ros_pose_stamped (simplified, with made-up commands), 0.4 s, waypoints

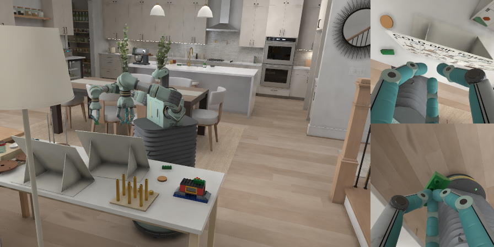R 424 -406 150, 0 0 -100, -97 24 0, 0, tips 0 -7 147, 6 4 147, -6 4 147. L 458 337 344, 0 0 -100, 100 5 0, 18, tips 0 17 146, 15 -9 146, -15 -9 147. Base. Camera 1043 1841 833, -53 -80 -29, -84 54 5
right_pose: {position: {x: 0.4239, y: -0.4058, z: 0.1500}, orientation: {x: -0.615, y: 0.788, z: -0.002, w: 0.000}}
right_gripper: {position: 0.0000}
right_thumb: {thumb_x: 0.0000, thumb_y: -0.0071, thumb_z: 0.1471}
right_index: {index_x: 0.0061, index_y: 0.0044, index_z: 0.1470}
right_middle: {middle_x: -0.0056, middle_y: 0.0040, middle_z: 0.1471}
left_pose: {position: {x: 0.4584, y: 0.3373, z: 0.3437}, orientation: {x: 0.691, y: 0.723, z: -0.001, w: 0.001}}
left_gripper: {position: 0.0183}
left_thumb: {thumb_x: 0.0000, thumb_y: 0.0168, thumb_z: 0.1465}
left_index: {index_x: 0.0151, index_y: -0.0087, index_z: 0.1464}
left_middle: {middle_x: -0.0150, middle_y: -0.0085, middle_z: 0.1469}
base: {forward: 0.0000, left: 0.0000, turn_left: 0.000}

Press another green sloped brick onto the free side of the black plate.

right_pose: {position: {x: 0.4248, y: -0.4074, z: 0.1487}, orientation: {x: -0.615, y: 0.788, z: -0.001, w: 0.000}}
right_thumb: {thumb_x: 0.0000, thumb_y: 0.0031, thumb_z: 0.1420}
right_index: {index_x: -0.0063, index_y: -0.0039, index_z: 0.1391}
right_middle: {middle_x: 0.0066, middle_y: -0.0041, middle_z: 0.1393}
left_pose: {position: {x: 0.4597, y: 0.3353, z: 0.3436}, orientation: {x: 0.691, y: 0.723, z: -0.002, w: 0.000}}
left_thumb: {thumb_x: 0.0000, thumb_y: 0.0166, thumb_z: 0.1463}
left_index: {index_x: 0.0144, index_y: -0.0086, index_z: 0.1462}
left_middle: {middle_x: -0.0147, middle_y: -0.0083, middle_z: 0.1467}
base: {forward: 0.0245, left: -0.0050, turn_left: -0.160}
